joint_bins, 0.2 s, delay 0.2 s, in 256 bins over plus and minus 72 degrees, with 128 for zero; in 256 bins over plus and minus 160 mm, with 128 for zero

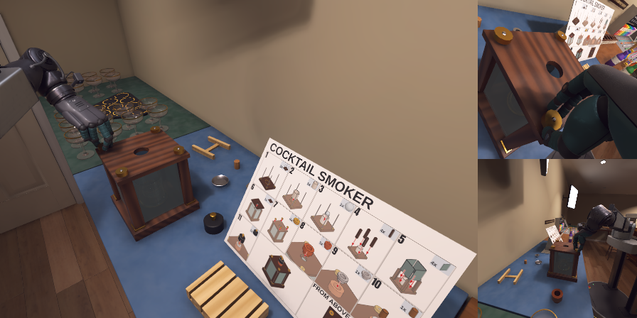R joints -42 96 263 -35 -111 109, 641 396 1080, 1 -1 -100, 26 -97 1, 20, tips 15 29 121, 24 64 122, 6 64 122, -8 28 66, -16 31 57. Torso joints 706. Base. Camera 366 -294 1457, 65 52 -56, 61 -79 -2

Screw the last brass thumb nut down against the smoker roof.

129 129 93 129 153 94 65 128 127 128 128 129 128 129 130 128 128 128 128 128 128 128 128 128 128 128
